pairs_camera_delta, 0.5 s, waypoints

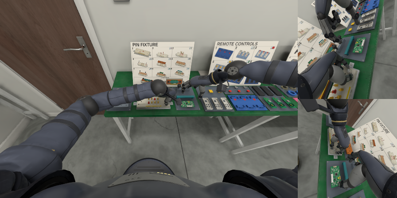R 243 -29 568, 0 61 79, -83 -45 35, 74, tips 15 2 125, 23 91 125, 7 91 125, -10 40 66, -22 39 59. L 124 21 623, 0 62 79, -70 57 -44, 11, tips 15 -29 124, 15 -65 125, 6 -44 70, -10 -41 63, -21 -39 57. Base. Head 0 52. Camera 1346, 0 -62 -79

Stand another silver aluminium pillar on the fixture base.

R: grip=-1 thumb thumb_x=+0 thumb_y=+0 thumb_z=-1 index index_x=-1 index_y=+0 index_z=+0 middle middle_x=+0 middle_y=+0 middle_z=+0 ring ring_x=+0 ring_y=+0 ring_z=+0 little little_x=+0 little_y=+0 little_z=+0 | L: position x=-18 y=-25 z=-24 grip=-1 thumb thumb_x=+1 thumb_y=+1 thumb_z=+0 index index_x=+0 index_y=+0 index_z=+0 middle middle_x=+0 middle_y=+0 middle_z=+3 ring ring_x=+0 ring_y=+0 ring_z=+3 little little_x=+0 little_y=+0 little_z=+3 | base forward=+0 left=+0 turn_left=+0.0 | head pan=-0.1 tilt=+0.0
